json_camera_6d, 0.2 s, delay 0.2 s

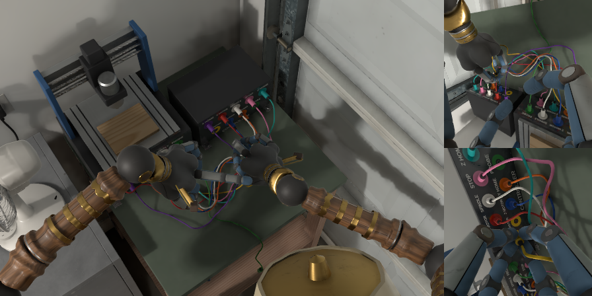R 58 -5 1601, -43 -40 81, -58 81 9, 8, tips 0 -14 178, 15 0 179, -1 14 178, -12 0 178. L -61 75 1393, 43 15 89, -11 99 -11, 32, tips 0 26 163, 146 0 158, 0 -26 163, -146 0 158. Base. Camera 2301, -3 -50 -87
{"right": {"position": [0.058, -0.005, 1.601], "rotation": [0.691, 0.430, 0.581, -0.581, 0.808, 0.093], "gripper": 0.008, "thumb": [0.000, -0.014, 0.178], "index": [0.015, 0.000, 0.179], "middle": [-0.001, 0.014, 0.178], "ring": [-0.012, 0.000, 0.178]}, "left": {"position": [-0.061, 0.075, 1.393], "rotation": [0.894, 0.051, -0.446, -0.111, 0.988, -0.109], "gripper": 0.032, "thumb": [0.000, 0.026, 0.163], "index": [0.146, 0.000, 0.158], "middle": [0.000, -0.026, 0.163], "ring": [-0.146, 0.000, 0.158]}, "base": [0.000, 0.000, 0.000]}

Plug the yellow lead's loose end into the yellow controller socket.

{"right": {"position": [0.030, -0.013, 1.644], "rotation": [0.695, 0.206, 0.689, -0.497, 0.830, 0.252], "gripper": 0.000, "thumb": [0.000, 0.008, 0.165], "index": [-0.017, 0.000, 0.157], "middle": [0.000, -0.018, 0.157], "ring": [0.017, 0.000, 0.157]}, "left": {"position": [-0.061, 0.075, 1.393], "rotation": [0.894, 0.051, -0.445, -0.111, 0.988, -0.109], "gripper": 0.032, "thumb": [0.000, 0.026, 0.163], "index": [0.146, 0.000, 0.158], "middle": [0.000, -0.026, 0.163], "ring": [-0.146, 0.000, 0.158]}, "base": [0.000, 0.000, 0.000]}
